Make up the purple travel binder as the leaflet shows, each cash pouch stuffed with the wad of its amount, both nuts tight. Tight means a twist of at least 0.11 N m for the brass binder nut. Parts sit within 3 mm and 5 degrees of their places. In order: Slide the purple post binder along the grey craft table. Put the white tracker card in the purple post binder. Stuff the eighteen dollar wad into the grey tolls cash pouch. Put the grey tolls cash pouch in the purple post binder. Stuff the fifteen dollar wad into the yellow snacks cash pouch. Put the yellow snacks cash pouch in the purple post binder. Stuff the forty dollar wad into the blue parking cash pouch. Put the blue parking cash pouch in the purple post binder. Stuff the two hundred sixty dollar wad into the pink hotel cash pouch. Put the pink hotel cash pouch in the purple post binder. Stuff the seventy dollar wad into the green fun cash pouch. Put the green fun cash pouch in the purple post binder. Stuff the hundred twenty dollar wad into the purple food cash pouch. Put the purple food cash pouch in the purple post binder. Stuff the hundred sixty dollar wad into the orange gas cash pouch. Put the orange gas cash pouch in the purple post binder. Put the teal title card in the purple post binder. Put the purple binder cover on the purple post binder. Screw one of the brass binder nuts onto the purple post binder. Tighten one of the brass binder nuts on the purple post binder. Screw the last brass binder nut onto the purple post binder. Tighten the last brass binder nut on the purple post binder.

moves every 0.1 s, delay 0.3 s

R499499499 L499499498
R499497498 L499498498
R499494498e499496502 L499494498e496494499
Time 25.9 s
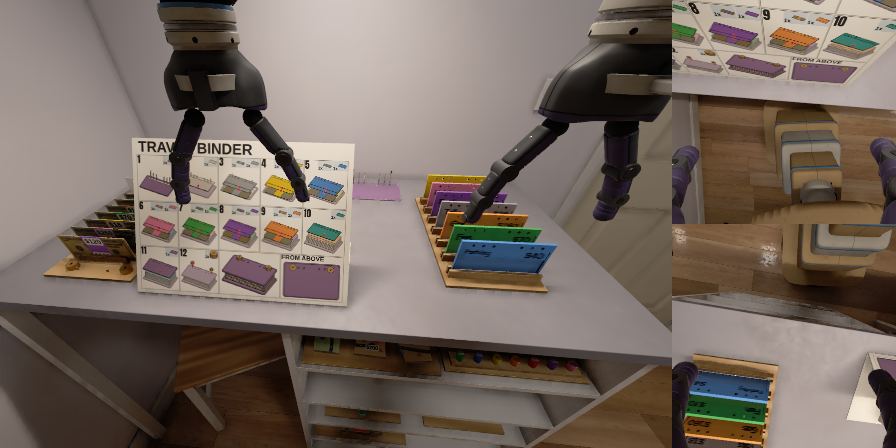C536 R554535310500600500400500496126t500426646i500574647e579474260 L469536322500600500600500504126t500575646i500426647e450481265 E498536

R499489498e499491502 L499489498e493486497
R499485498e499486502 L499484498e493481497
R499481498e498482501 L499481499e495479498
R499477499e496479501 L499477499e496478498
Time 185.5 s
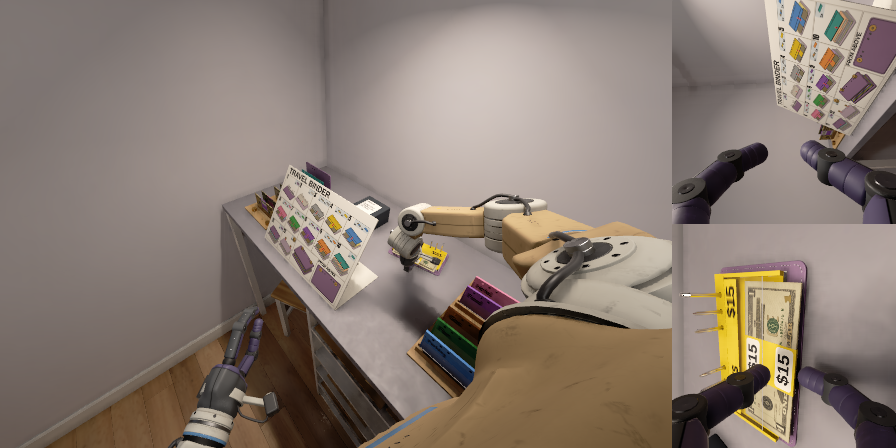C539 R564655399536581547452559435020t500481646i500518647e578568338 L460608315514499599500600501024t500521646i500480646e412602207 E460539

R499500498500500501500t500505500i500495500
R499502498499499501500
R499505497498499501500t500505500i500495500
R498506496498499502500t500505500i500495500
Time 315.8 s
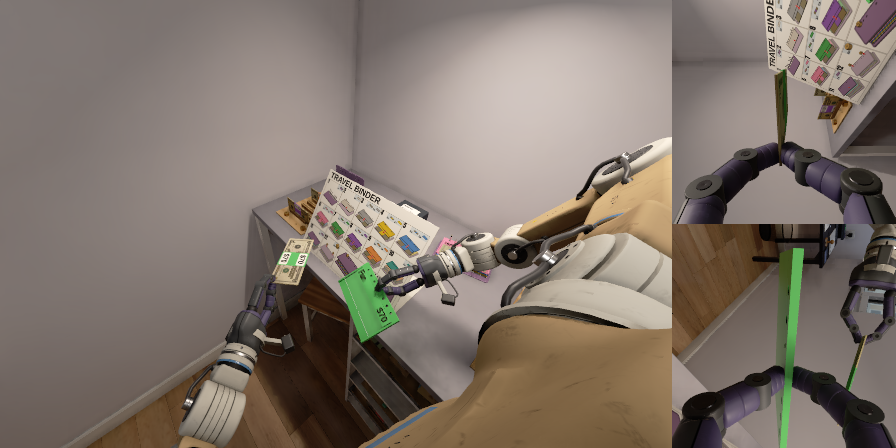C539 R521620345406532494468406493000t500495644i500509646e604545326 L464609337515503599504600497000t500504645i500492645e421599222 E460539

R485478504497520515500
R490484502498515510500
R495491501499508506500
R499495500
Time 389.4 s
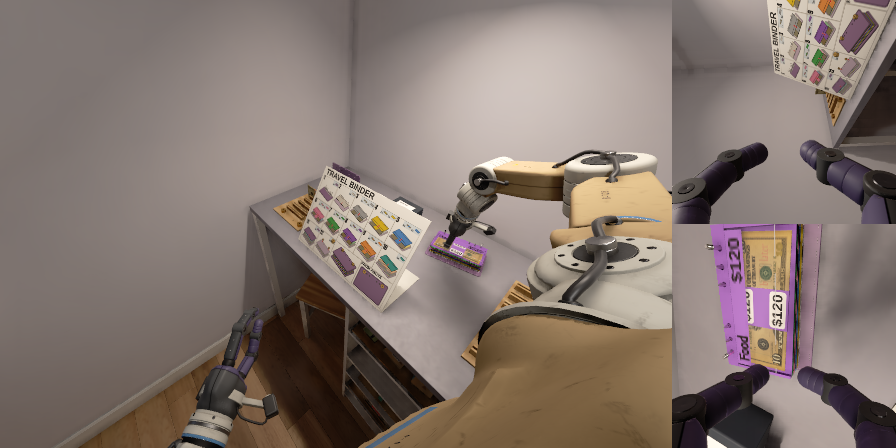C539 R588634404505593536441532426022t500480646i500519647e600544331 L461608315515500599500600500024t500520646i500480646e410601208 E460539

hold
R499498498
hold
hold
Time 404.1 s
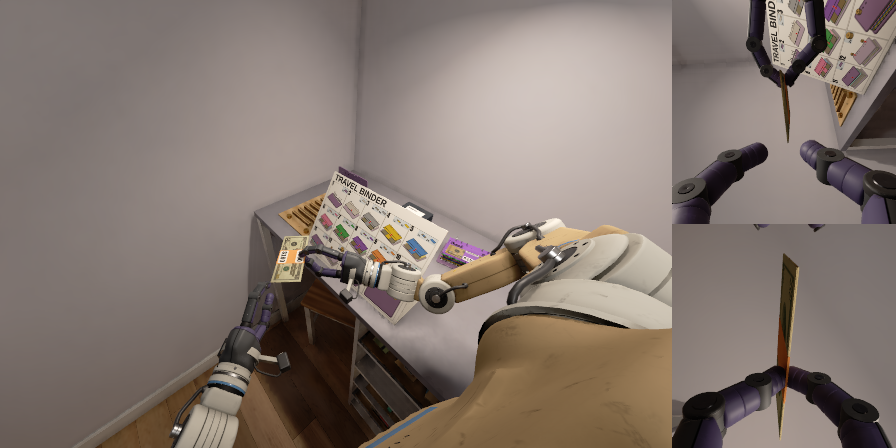C539 R481608356406496535504400500000t500495644i500506646e589576328 L463608330515500599500600500024t500520646i500480646e417599219 E460539

hold
hold
hold
hold
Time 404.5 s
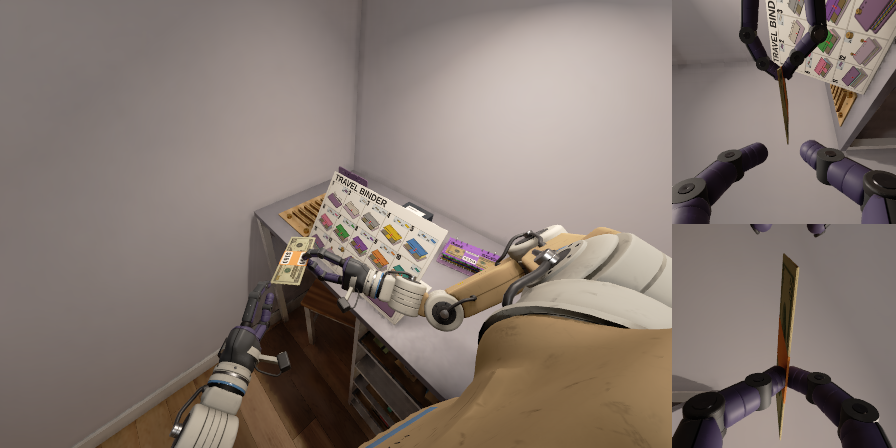C539 R482608354409497541503400499000t500495644i500506646e589577326 L463608330515500599500600500024t500520646i500480646e417599219 E460539

R500497498
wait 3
L500498499500500499500
L500499499499500498500
L501499500498500496500
L501499500497500495500
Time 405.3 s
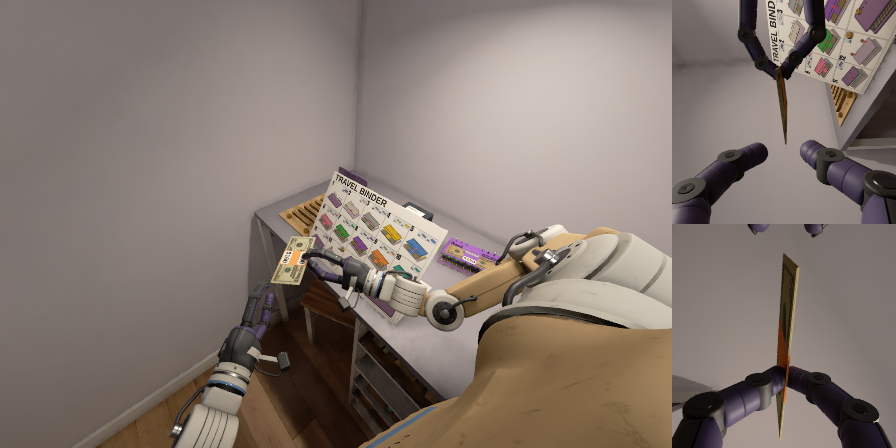C539 R482608354409497541503400499000t500495644i500506646e590577326 L463608330515500599500600500024t500520646i500480646e417599219 E460539

L501499500498501496500
L500499499499501497500
hold
hold
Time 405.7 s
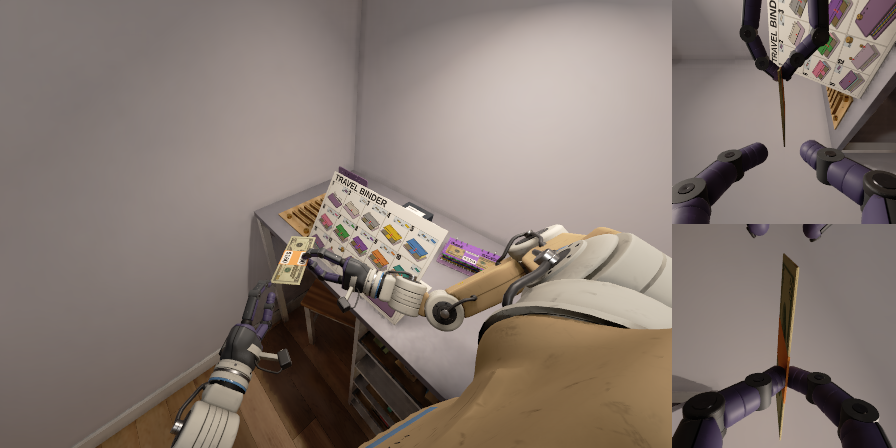C539 R482608354409497541503400499000t500495644i500506646e589577326 L463608331515502599506600497024t500520646i500480646e417599219 E460539

L501499501t500495500i500504500
L502499505499500500500
L502498509t500495500i500504500
L502498512t500495500i500505500
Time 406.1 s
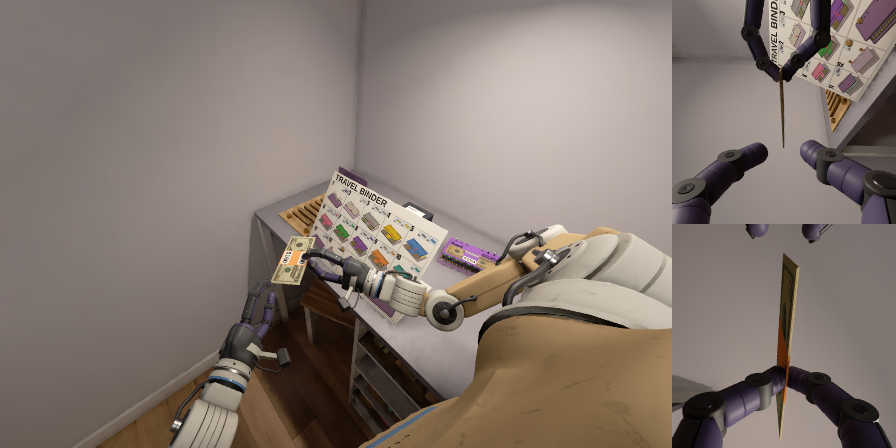C539 R482608354409497541503400499000t500495644i500506646e590577326 L464608332516502599508600496022t500520646i500481646e417599219 E460539

L502499510t500495500
L502499507t500495500i500505500
L501498503t500495500i500505500
Lt500495500i500505500
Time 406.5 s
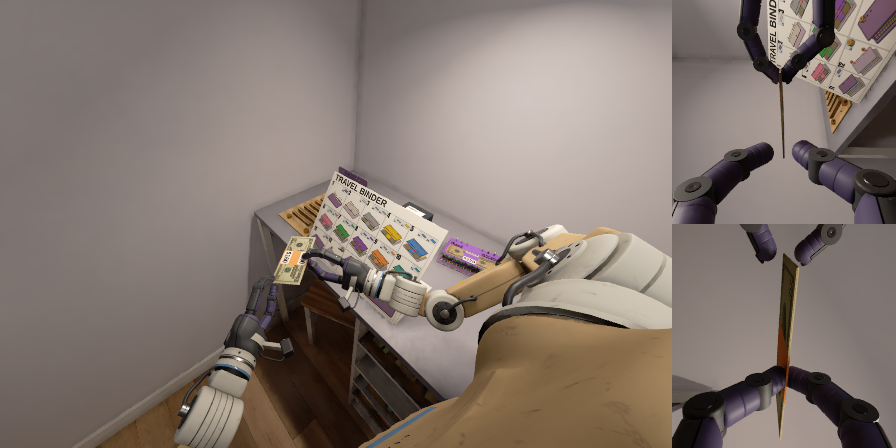C539 R482608354409497541503400499000t500495644i500506646e590577326 L464608336516503599508600495010t500512646i500486646e419598223 E460539

Lt500495500i500505500
Li500505500
Rt500526483i500457464 Lt500495498i500508497
Lt500483490i500525485
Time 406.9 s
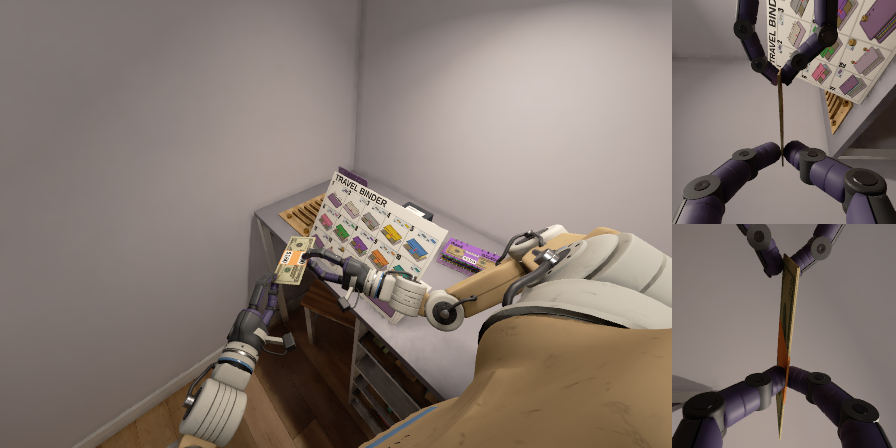C539 R482608354409497541503400499000t500495644i500506646e589577326 L465608338516503599508600495000t500507646i500491647e420598224 E460539

Rt500521488i500465475 Lt500472481i500539471
Rt500507497i500487494 Lt500470478i500542466
Rt500499500i500501500 Lt500470479
Rt500497500i500503500
Rt500496499i500504499 Lt500471480
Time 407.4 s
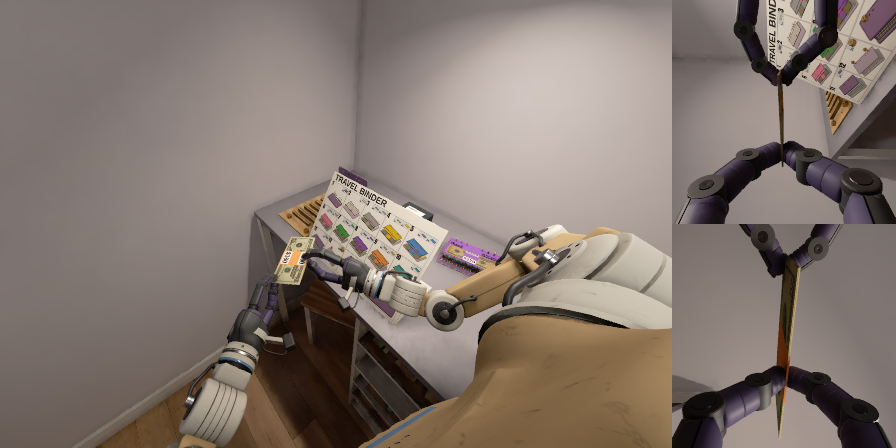C539 R482608354409497541503400499000t500495644i500506646e589577326 L465608338516503599508600495000t500504645i500493646e420598224 E460539

Rt500487500i500513499
Rt500486501i500512500
Rt500491501i500508501
Ri500503501
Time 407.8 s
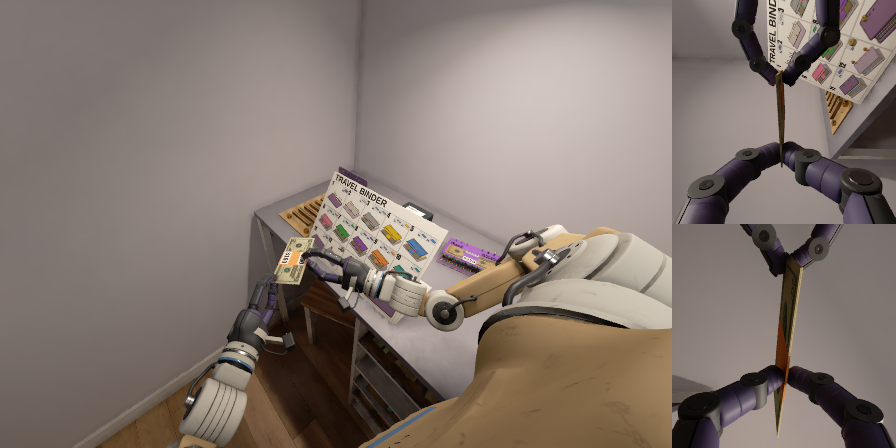C539 R482608354409497541503400499003t500490645i500510646e589577326 L465608338516503599508600495000t500504645i500493646e420598224 E460539

hold
R501499498
R506499495
R512499493500499499500
R520502495500494494500
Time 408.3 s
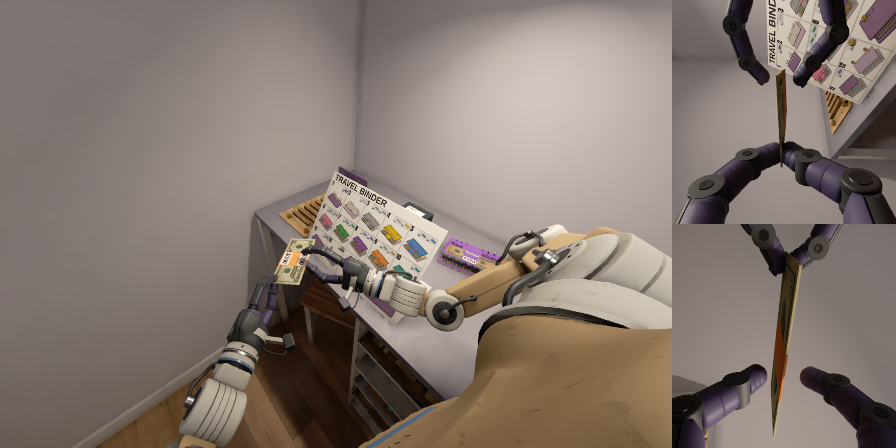C539 R482608354409497541503400499024t500479646i500520647e590577326 L465608338516503599508600495000t500504645i500493646e420598224 E460539

R527505500502488488500
R532506503503483482500
R536506504504479476500
R541505502506479472500
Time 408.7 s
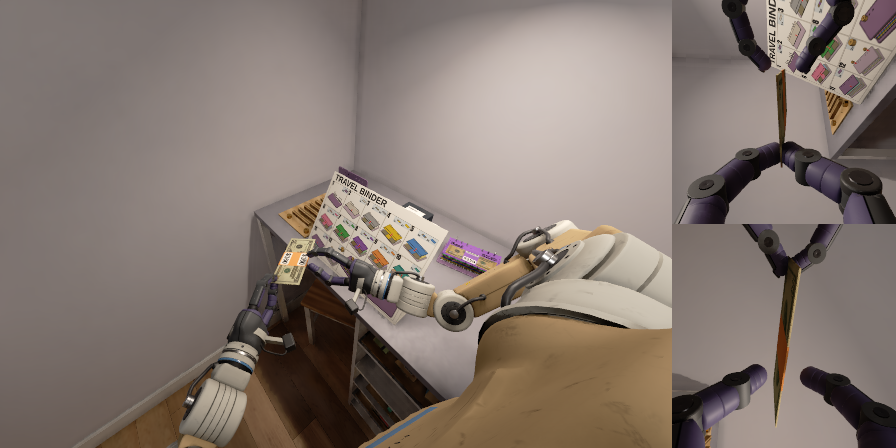C539 R488609353407502536497400499024t500479646i500520647e595568327 L465608338516503599508600495000t500504645i500493646e420598224 E460539

R547503498507481470500
R553501492508483470500
R559500487508484470500
R562500482508486471500e511451478
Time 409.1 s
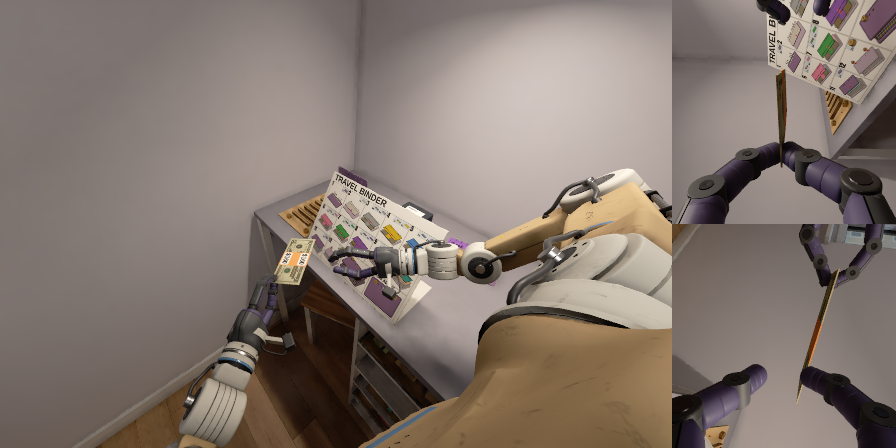C539 R503613354406533511466407487024t500479646i500520647e603543327 L465608337516503599508600495000t500504645i500493646e420598223 E460539

R562500479508489473500
R561500478508491476500
R563501477507492477500
R562503476506493480500
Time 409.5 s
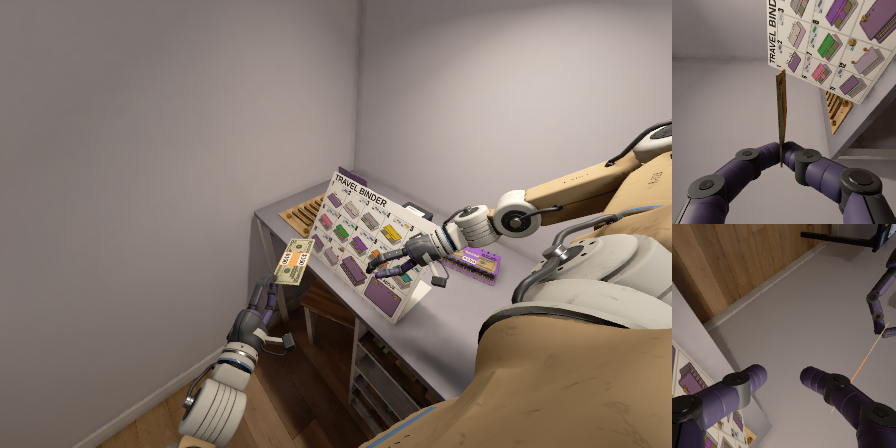C539 R528614348426567500436430468024t500479646i500520647e608522318 L464608337516503599508600495000t500504645i500493646e420598224 E460539

R561504476505494482500
R561505476505494483500
R563506476505494484500
R561507476504495486500
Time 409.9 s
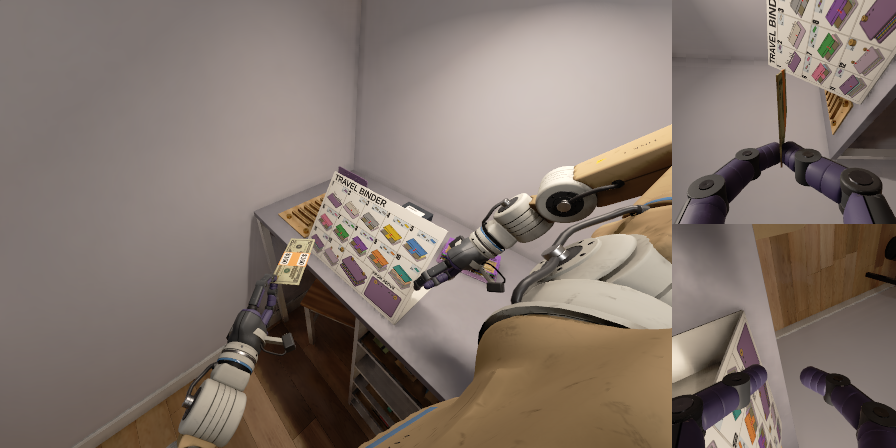C539 R555616340449586502423456455024t500479646i500520647e607506309 L464608338516503599508600495000t500504645i500493646e420598224 E460539

R561509477504495487500
R561510478504495488500
R561511478503495489500
R562513478503494489500
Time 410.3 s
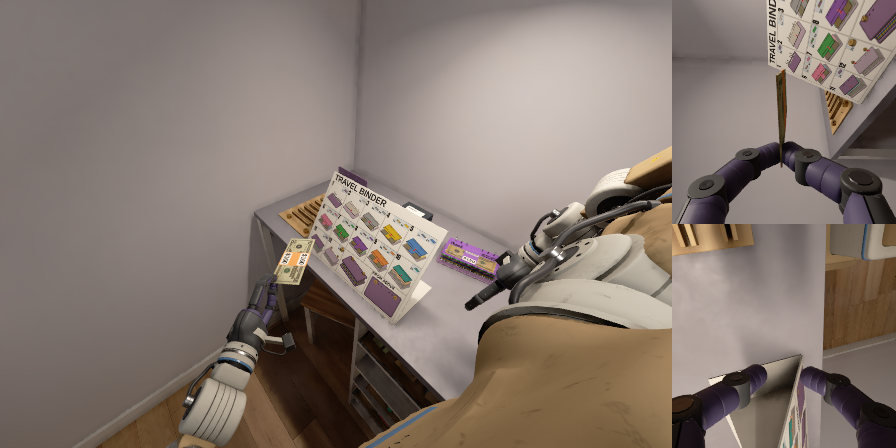C539 R581620330469595505419476446024t500479646i500520647e606500303 L464608338516503599508600495000t500504645i500493646e420598224 E460539

R559514479503494491500
R554514481503494492500
R545512485503495494500
R532508489502497496500
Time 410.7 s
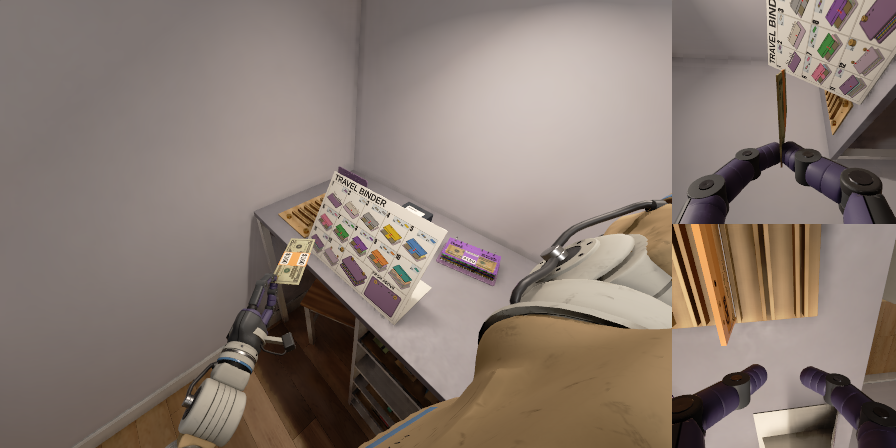C539 R608626322483598508421491439024t500479646i500520647e609503301 L464608338516503599508600495000t500504645i500493646e420598224 E460539

R520504493501498497500
R508501496
hold
hold
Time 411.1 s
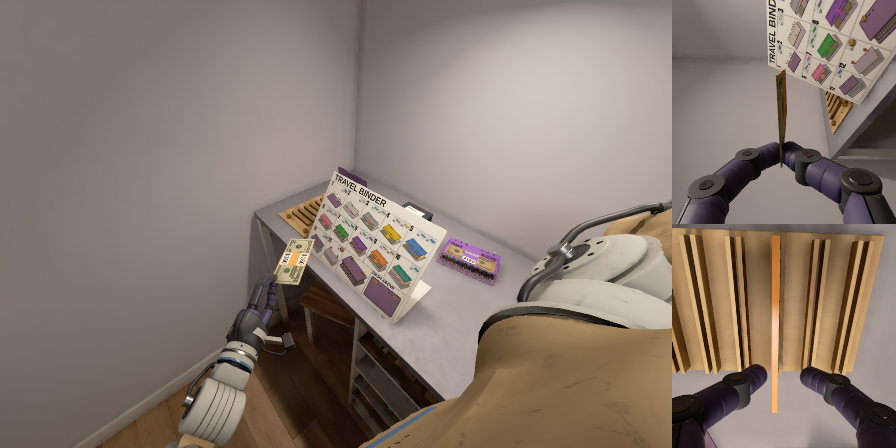C539 R624631317488599511425498434024t500479646i500520647e612508300 L464608338516503599508600495000t500504645i500493646e419598224 E460539

hold
hold
R500499499
hold
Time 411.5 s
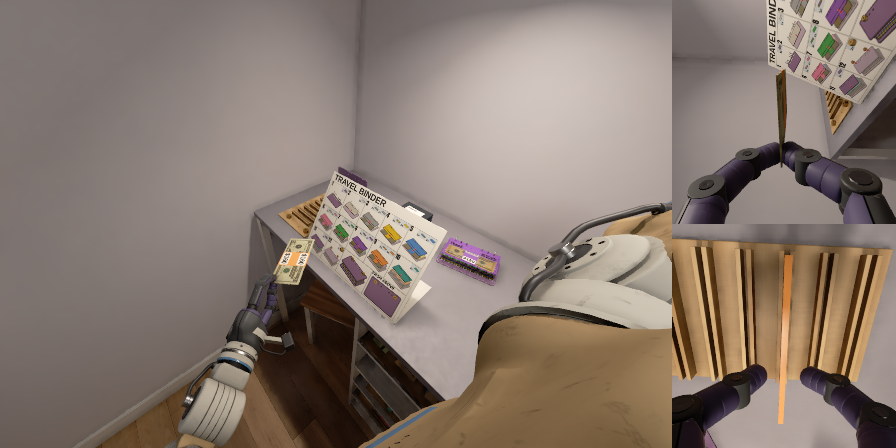C539 R626631317490599510425499433024t500479646i500520647e612508300 L464608338516503599508600495000t500504645i500493646e419598224 E460539

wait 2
R499501499t500504500i500495500
R499504500
R499508500t500504500i500495500
R499510500501501500500t500504501i500495500
R499512499t500504501i500495500
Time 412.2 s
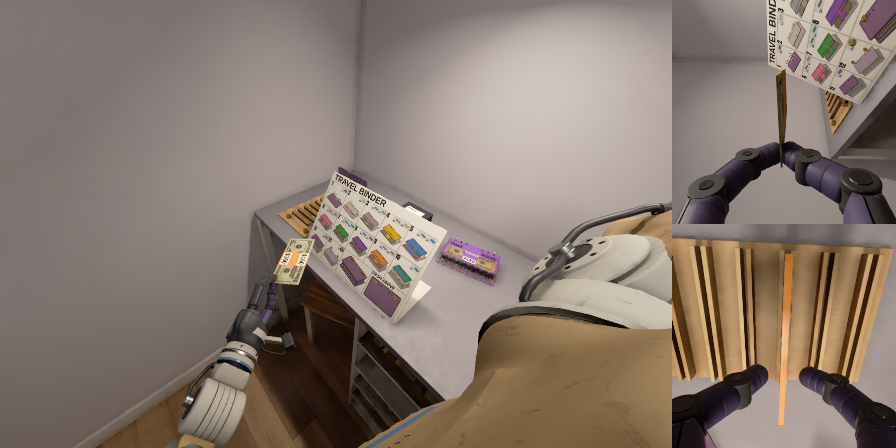C539 R626632317490599510425499433018t500482646i500517647e612509301 L464608338516503599508600495000t500504645i500493646e420598224 E460539

R499512499t500504500i500495500
R499509498t500506500i500495500 Lt500472481i500542466
R500506499t500506500i500495500
Rt500505500i500495500
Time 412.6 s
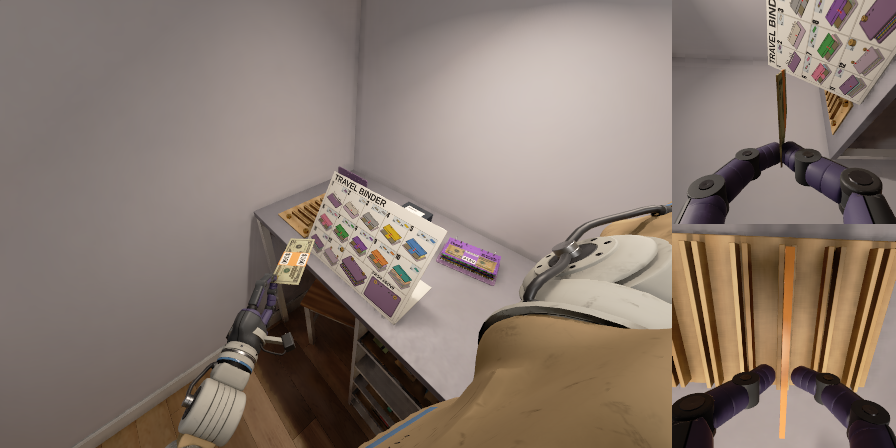C539 R625638318489599511425499434008t500487646i500512647e614514302 L464608338516503599508600495000t500504645i500493646e419598224 E460539

Rt500506497i500490496
Rt500517490i500473484
Rt500528481i500459469
R499498498t500530479i500457465
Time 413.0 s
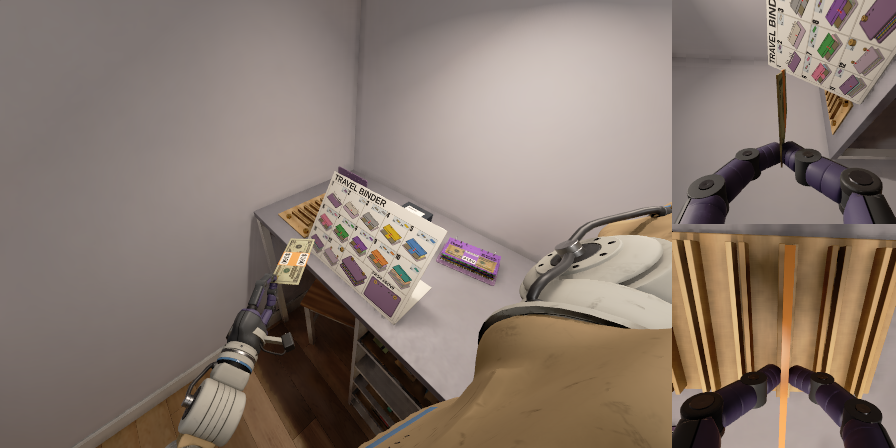C539 R625639318490599511425500434001t500491647i500509648e614516303 L464608338516503599508600495000t500504645i500493646e419598224 E460539

R499492498
R500483499t500529481
R500471498
R500460498
